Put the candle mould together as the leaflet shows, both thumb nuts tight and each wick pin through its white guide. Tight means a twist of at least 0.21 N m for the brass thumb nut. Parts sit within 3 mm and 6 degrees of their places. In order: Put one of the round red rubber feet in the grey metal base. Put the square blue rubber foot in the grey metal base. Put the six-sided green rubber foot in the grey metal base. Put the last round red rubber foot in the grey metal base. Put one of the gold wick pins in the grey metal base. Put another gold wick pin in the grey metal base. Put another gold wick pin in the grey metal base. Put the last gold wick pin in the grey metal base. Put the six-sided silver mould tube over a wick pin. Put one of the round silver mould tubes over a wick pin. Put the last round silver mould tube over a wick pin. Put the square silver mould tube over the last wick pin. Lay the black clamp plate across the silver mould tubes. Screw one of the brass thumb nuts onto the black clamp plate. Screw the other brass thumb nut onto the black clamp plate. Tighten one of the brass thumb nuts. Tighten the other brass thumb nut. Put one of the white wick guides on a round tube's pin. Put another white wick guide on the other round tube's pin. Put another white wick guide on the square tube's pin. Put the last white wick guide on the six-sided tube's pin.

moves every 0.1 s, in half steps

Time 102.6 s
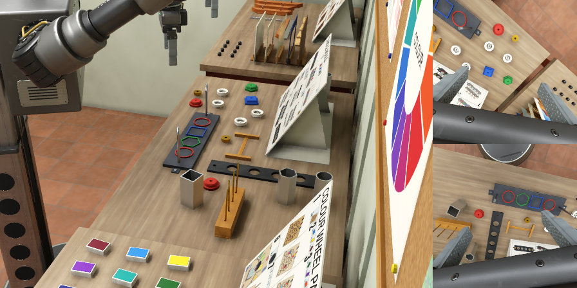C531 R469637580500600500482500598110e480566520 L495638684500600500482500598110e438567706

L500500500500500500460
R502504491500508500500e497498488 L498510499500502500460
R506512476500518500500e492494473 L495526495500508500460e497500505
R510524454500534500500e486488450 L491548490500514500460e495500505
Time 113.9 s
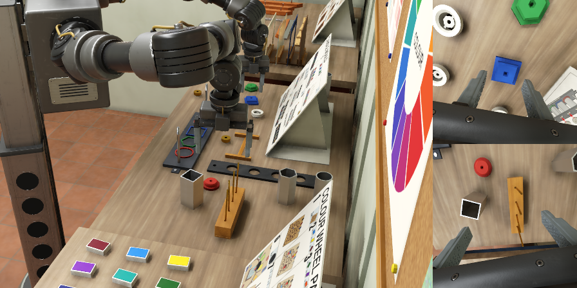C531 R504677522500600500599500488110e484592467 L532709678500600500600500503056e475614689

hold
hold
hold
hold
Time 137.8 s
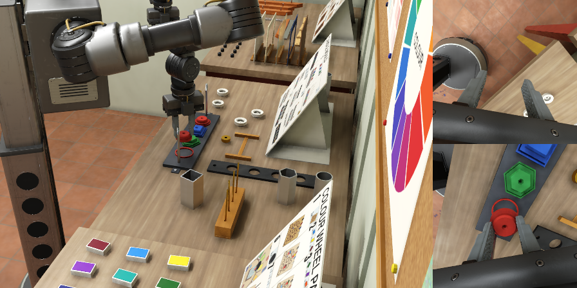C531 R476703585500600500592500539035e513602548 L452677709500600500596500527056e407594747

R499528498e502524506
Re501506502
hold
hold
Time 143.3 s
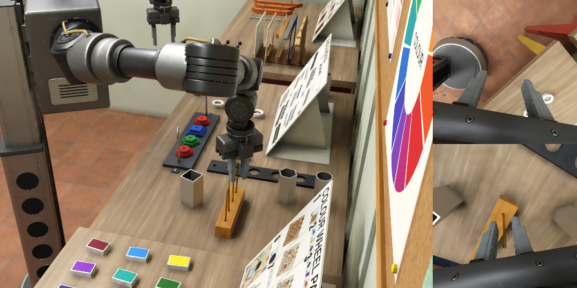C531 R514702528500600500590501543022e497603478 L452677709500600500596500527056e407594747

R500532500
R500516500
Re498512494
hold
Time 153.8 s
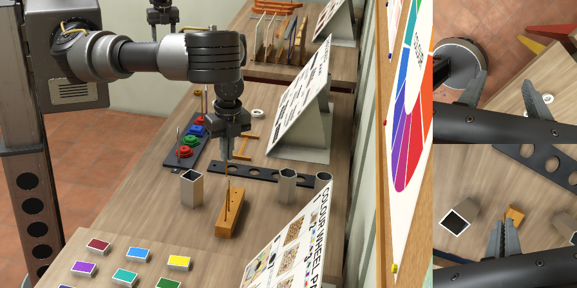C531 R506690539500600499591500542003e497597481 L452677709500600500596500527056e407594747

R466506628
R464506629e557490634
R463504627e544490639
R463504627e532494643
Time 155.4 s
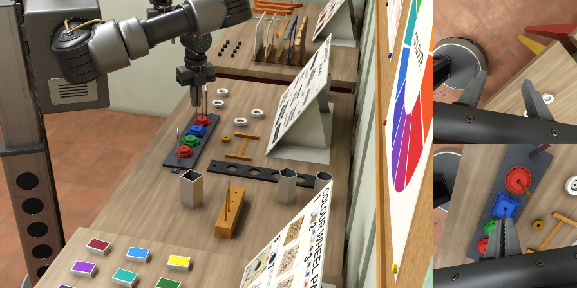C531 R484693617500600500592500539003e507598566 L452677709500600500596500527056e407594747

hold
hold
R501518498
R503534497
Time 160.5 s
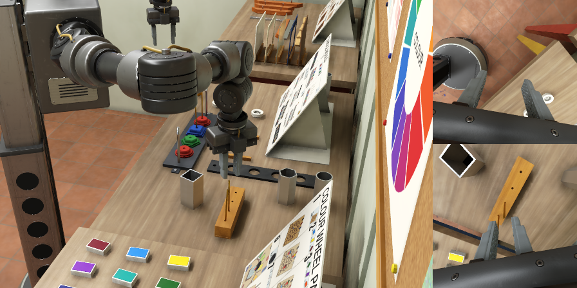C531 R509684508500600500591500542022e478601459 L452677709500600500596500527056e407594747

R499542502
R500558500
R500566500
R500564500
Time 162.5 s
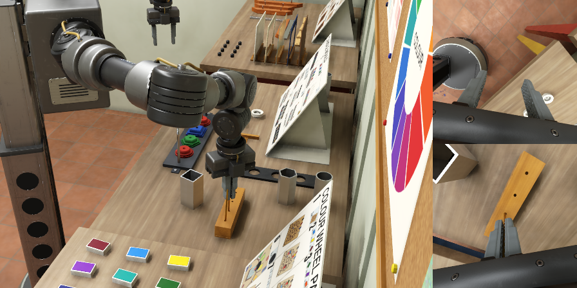C531 R508699509500600500591500542003e481607460 L452677709500600500596500527056e407594747

R488440532e508464512
R482464561
R477486588
R471498610
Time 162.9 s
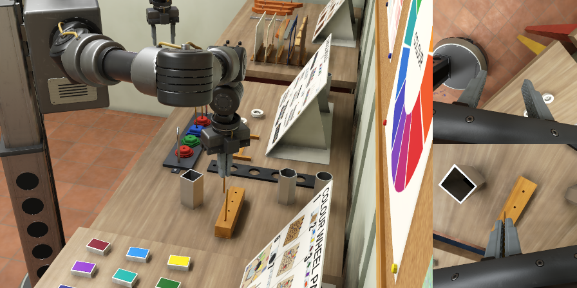C531 R505690520500600499591500542003e487600467 L452677709500600500596500527056e407594747

R466504622502502499500e578472607
R462504623
R460504624
R462504623
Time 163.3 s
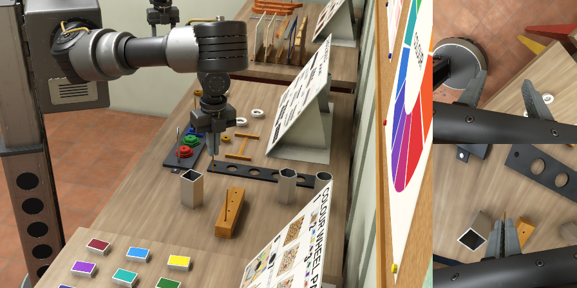C531 R497691546501600499591500541003e503595492 L452677709500600500596500527056e407594747

R464506622501502502500e551490644
R464506622e538490647
R462504623e524494649
R462504621502500499500e511498640
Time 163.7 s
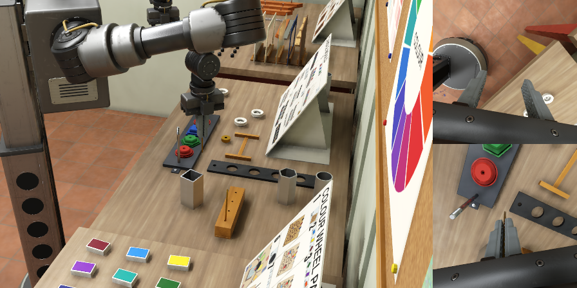C531 R489692572500600499592501540003e512593524 L452677709500600500596500527056e407594747

R463504619e501502635
R466504609e491502621
R472504593502502499500e488504597
R479502566
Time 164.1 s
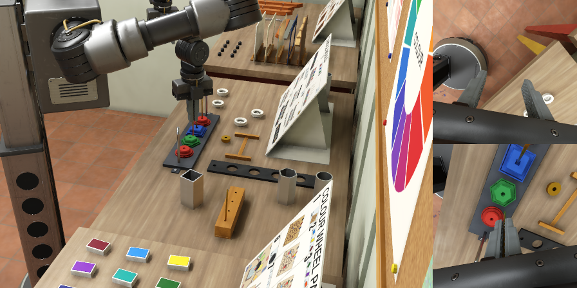C531 R482693595500600499592500539003e510594551 L452677710500600500596500527056e407594747

R488500537
R496500514
R501500502
hold
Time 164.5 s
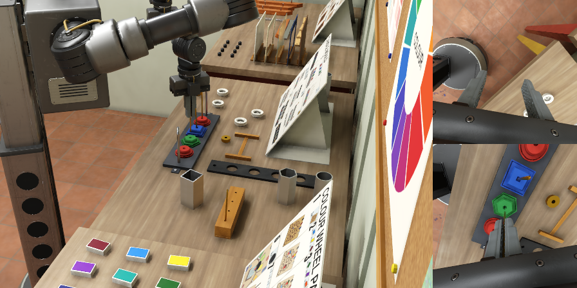C531 R481693600500600500592500539003e509594555 L452677709500600500596500527056e407594747

hold
R498516501
R498534501
R500538500
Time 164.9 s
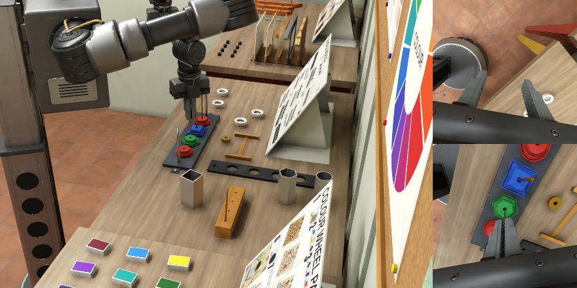C531 R480697600500600500592500539003e510598556 L452677709500600500596500527056e407594747

R502530499
R499526498
R499524498
hold
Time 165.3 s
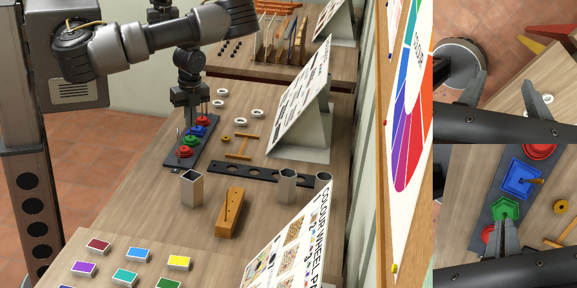C531 R480703600500600500592500539003e511603557 L452677709500600500596500527056e407594747

R500504500
hold
hold
R500502500500500500519
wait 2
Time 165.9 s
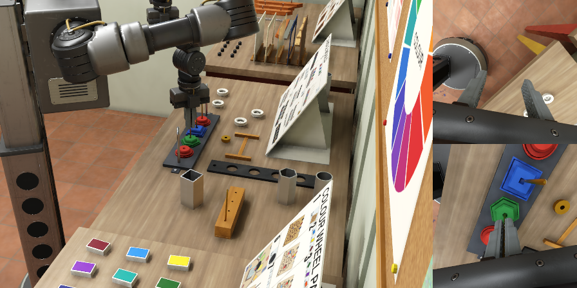C531 R480703600501600500592500539009e511603558 L452677709500600500596500527056e407594747

hold
hold
hold
R500486500
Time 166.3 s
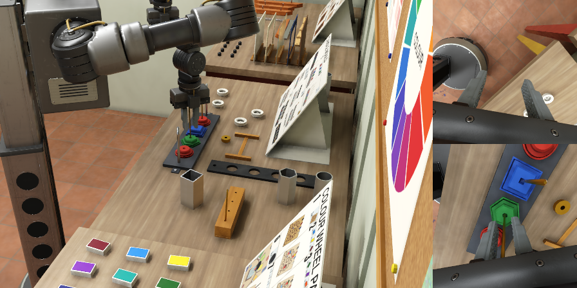C531 R480703600500600500592500539022e511603558 L452677709500600500596500527056e407594747

R500466500
R500436500
R500406500
R502398491500502500500e481412468
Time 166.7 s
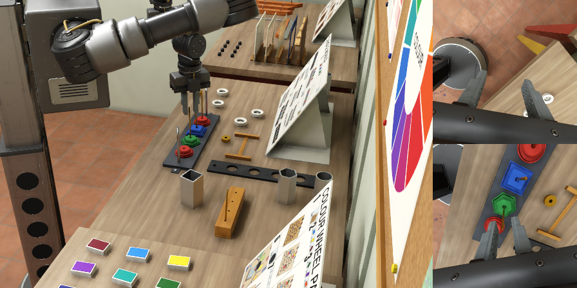C531 R481688600501600500592499539022e509593555 L452677710500600500596500527056e407594747

R504416478498508501500e484426459
R511444451499520502500e494452435
R521476419501536502500
R530496392500548500500
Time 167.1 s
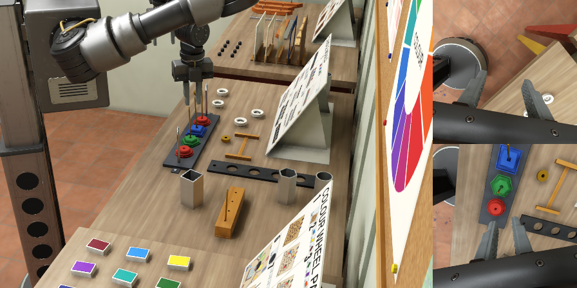C531 R484678588500600500598500520022e508582541 L452677710500600500596500527056e407594747

R532504377500552500500
R532506370500554500500e491508357
R531506368498556501500
R531504368498558501500
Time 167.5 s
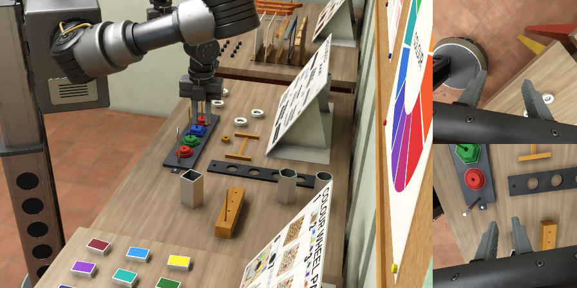C531 R491679560500600500598500480022e506584511 L452677709500600500596500527056e407594747

R532506370498556501500
R531508368500556500500e438528355
R533506368500558500500
R534504372498556499500
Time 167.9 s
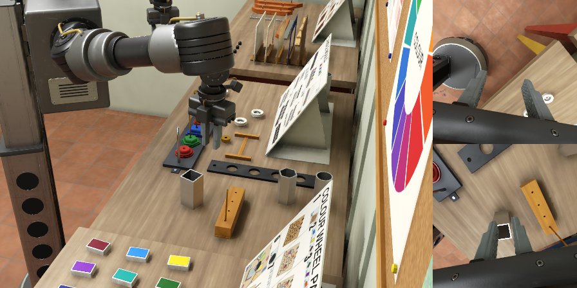C531 R498680532500600501581501441022e493591478 L452677709500600500596500527056e407594747

R532506372498556499500
R533506374498554499500
R532508377498552501500e422544422
R527510397498544501500e439530447
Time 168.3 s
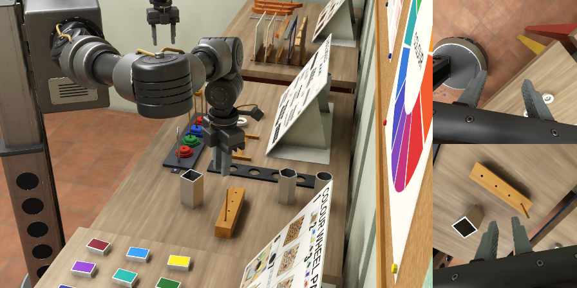C531 R504682506499600501552501415022e476601457 L452677709500600500596500527056e407594747

R519512426498532499500e460518470
R513508457498518499500e480508487
R508502483
hold
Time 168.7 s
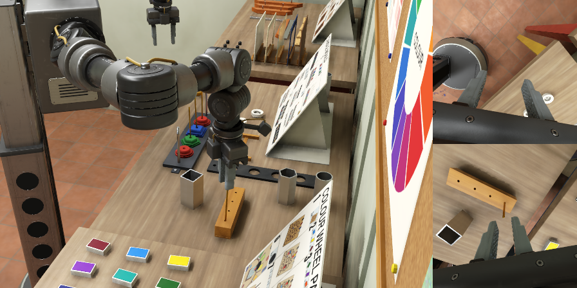C531 R506684499500600500542501409022e470604452 L452677709500600500596500527056e407594747

hold
hold
R502524501
R504550505
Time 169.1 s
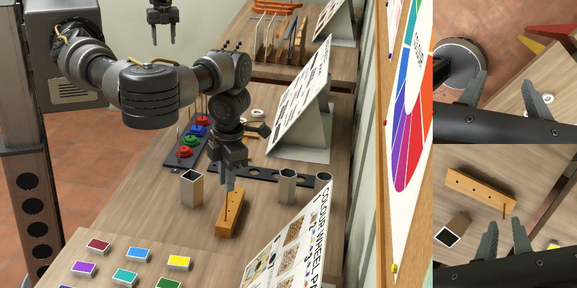C531 R506687499500600500542500409022e470604453 L452677709500600500596500527056e407594747

R503574503
R502582501
R500572500499502498500 L500500500
R500550500
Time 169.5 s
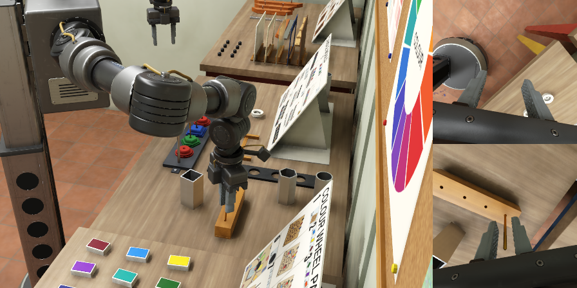C531 R507703499500600499542500409022e474609455 L452677709500600500596500527056e407594747

R500526500
R500508500
hold
hold
R500500500500500500478
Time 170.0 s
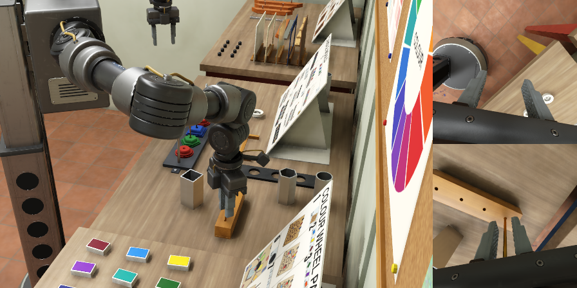C531 R507705499500600499542499409022e475610455 L452677709500600500596500527056e407594747

hold
hold
hold
hold
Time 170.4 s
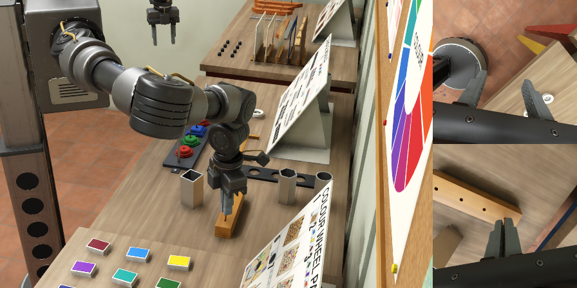C531 R507705499500600499541499409003e475610455 L452677709500600500596500527056e407594747

hold
R500494500
R500476500
R499452502
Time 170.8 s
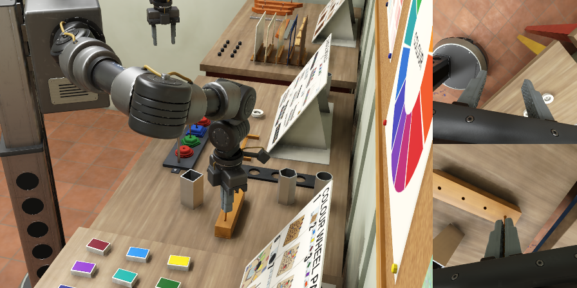C531 R507701499500600500541499409003e474610454 L452677709500600500596500527056e407594747

R494430514
R488416532
R479422564
R468440594501500502500
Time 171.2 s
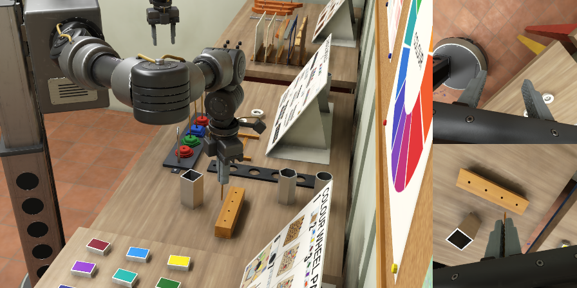C531 R503685509501600499541499409003e475604456 L452677709500600500596500527056e407594747

R460450615
R459460620501502502500e570434586
R462480608e568442593
R467498590
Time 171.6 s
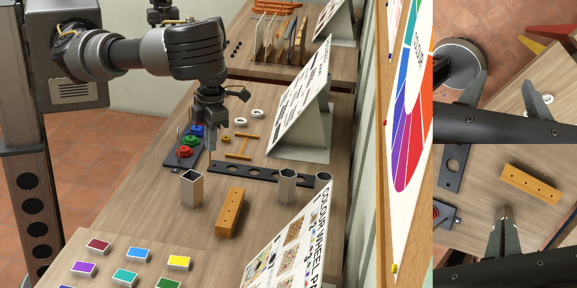C531 R496679532501600499541499409003e489591473 L452677710500600500596500527056e407594747

R468508586e552450595
R471516581e534400628
R476518571e515378648
R477516567e507406643
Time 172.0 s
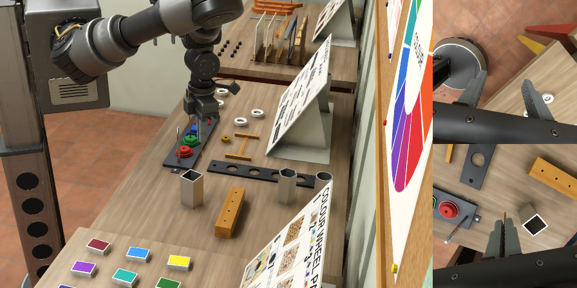C531 R490682548500600499541499409003e497573499 L452677709500600500596500527056e407594747

R476518569502502499500e516460622
R469528588e539518616
R464534608e554564616
R461538619e547568628
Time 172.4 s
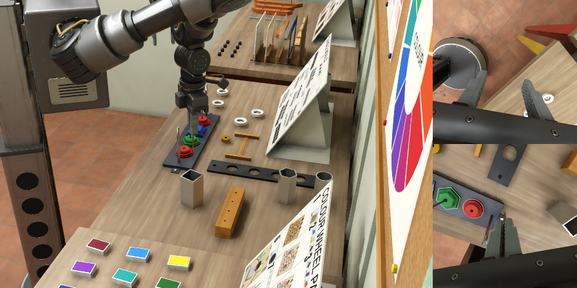C531 R483688567500600500540499408003e504574526 L452677709500600500596500527056e407594747

R461534613500502500500e522550631
R467526588500502500500e505530607
R477516558e497516569
R489508526e499506532
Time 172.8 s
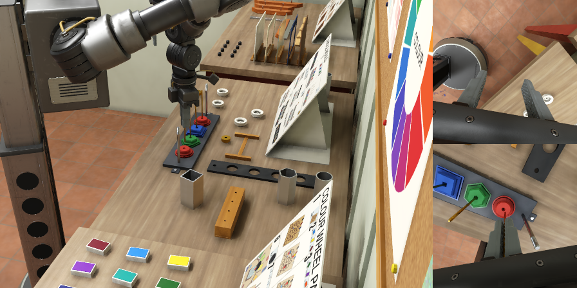C531 R477693585500600499539499408003e506582549 L452677710500600500596500527056e407594747

hold
hold
R500500500
R499502502
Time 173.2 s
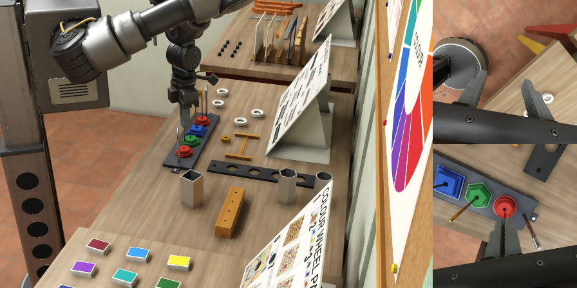C531 R477693585500600500539500408003e506582550 L452677709500600500596500527056e407594747

R499516502
R500532500
R501536498
R501532498
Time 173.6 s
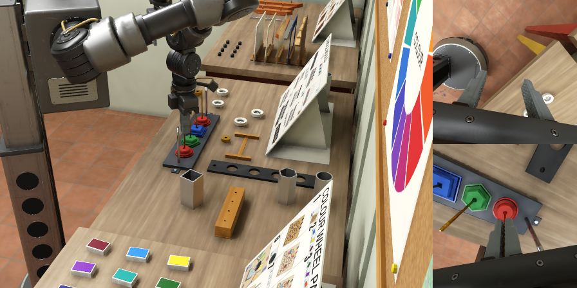C531 R477699585500600500539500408003e508588552 L452677709500600500596500527056e407594747

R500526500
R500524500
R500514500
hold
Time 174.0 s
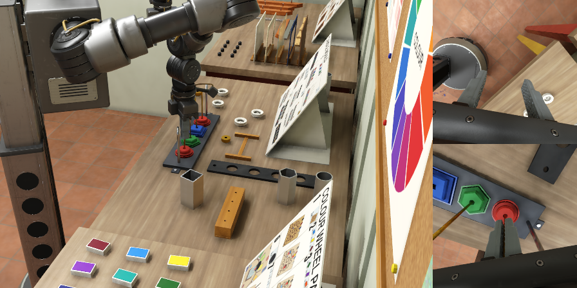C531 R477703585500600499539499408003e509592553 L452677710500600500596500527056e407594747

hold
hold
R500502500500500500519
hold
hold
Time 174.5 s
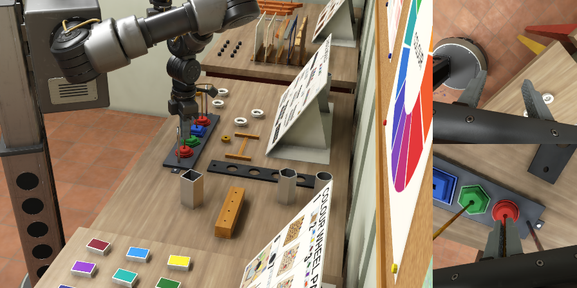C531 R477703585500600499539500408013e510592553 L452677710500600500596500527056e407594747

hold
hold
hold
R500486500
R500466500
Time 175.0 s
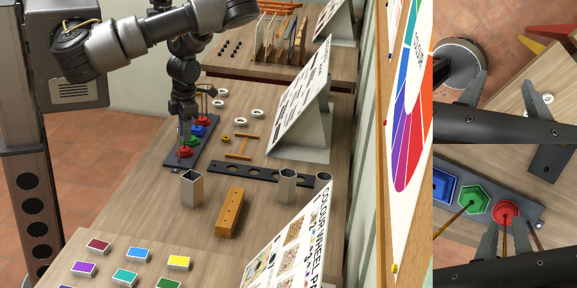C531 R477702585500600500539500408022e509592552 L452677710500600500596500527056e407594747

R500438500e481434483
R500410500e469408471
R505402495e467408455
R513418488500498500500e472428444
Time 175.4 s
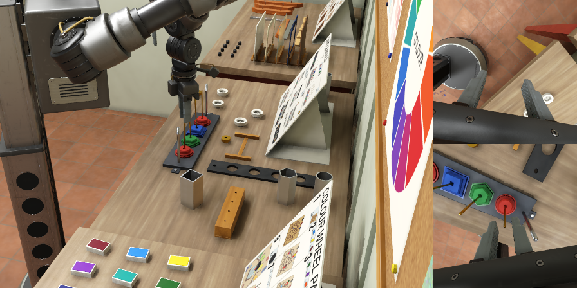C531 R478685584500600500539500408022e504575546 L452677710500600500596500527056e407594747

R536450471500496500500e487462431
R562482453500494500500e503494414
R584506437501492502500e512518401
R598518427501490502500e515540390
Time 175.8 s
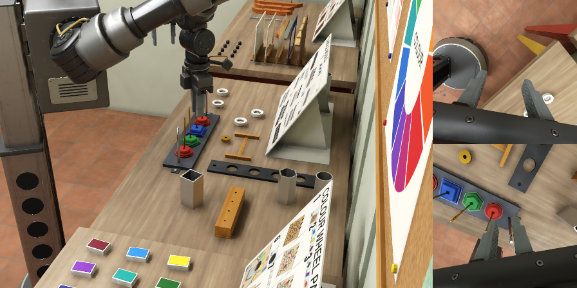C531 R489680576500600500543500410022e503572528 L452677710500600500596500527056e407594747

R603520423500490500500e514554388
R602520421499490498500e509566393
R604520421499490498500e501558408
R604520421498490499500e499558421
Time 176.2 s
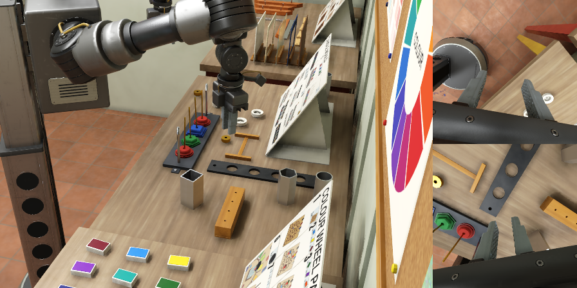C531 R511684559500600501550501413022e505584506 L452677709500600500596500527056e407594747

R605520423498490499500e498550440
R605522423499490498500e496536457
R603520425499490498500e498532469
R600518426499490498500e503538481
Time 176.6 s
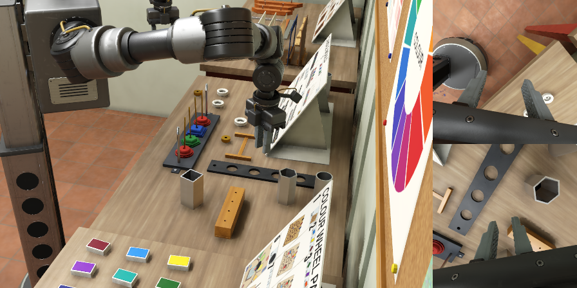C531 R534688543499600500556501417022e504593495 L452677709500600500596500527056e407594747

R583516439499492498500e504528493
R560512456499494498500
R535506476
R516500491
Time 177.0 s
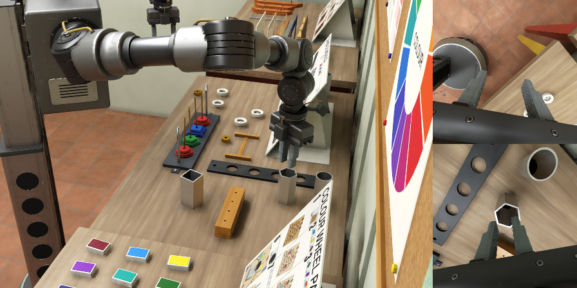C531 R547691532499600500560501420022e505597494 L452677709500600500596500527056e407594747

hold
hold
hold
R501500502499500498538
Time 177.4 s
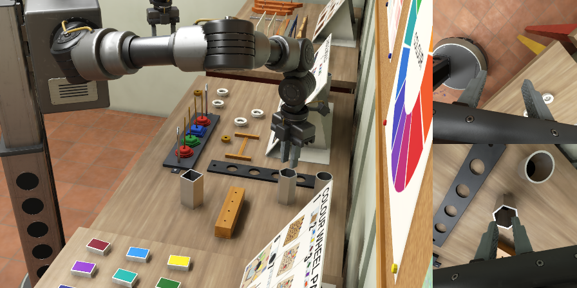C531 R547691532500600500560500420022e505597495 L452677709500600500596500527056e407594747

hold
R500500500500500500500
hold
hold
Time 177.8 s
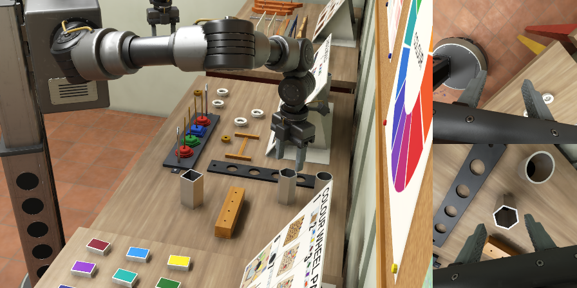C531 R547691532500600500560500420060e505597495 L452677709500600500596500527056e407594747

hold
R500508500500502500500
R499526498500506500500
R499544498500506500500
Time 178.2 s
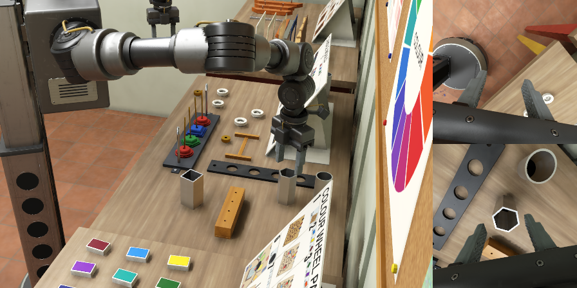C531 R547695532500600500558500418060e505599495 L452677710500600500596500527056e407594747

R499558498e510550499
R500558500
R499548498
R500526500
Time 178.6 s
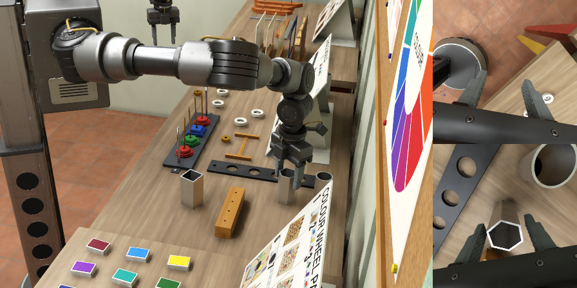C531 R547705532500600500557500418060e507607495 L452677709500600500596500527056e407594747

R498510501
hold
hold
hold
R500500500500500500460
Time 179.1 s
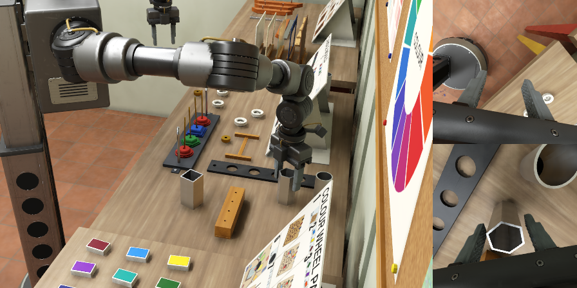C531 R547706532500600500557500418060e507608495 L452677709500600500596500527056e407594747

R500500500500500500460
R500498500500500500460
R500498500500500500460
R500500500500500500490
R500500500500500500490
